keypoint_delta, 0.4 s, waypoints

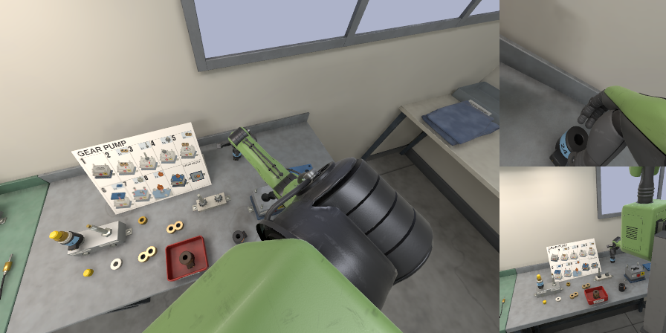R -66 719 558, 0 100 0, -12 0 99, 46, tips 15 18 124, 23 78 125, 6 79 125, -10 40 65. Head -43 58. Camera 1658, 0 84 54, 100 0 0

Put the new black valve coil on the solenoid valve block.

R500515500502500496499500505t500496500i501501500m500500500r500500501 E504501
